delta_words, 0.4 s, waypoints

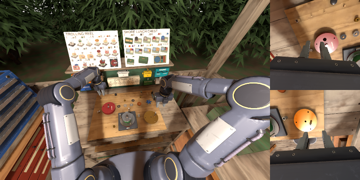R 186 538 389, 0 100 0, 99 0 13, 40. L -289 572 535, 0 100 0, 98 0 -22, 27. Base. Camera 722, 0 70 71, 100 0 0

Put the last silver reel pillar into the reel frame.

R right 0 L left 54 down 26 away 58 tipaway 0 B500500500
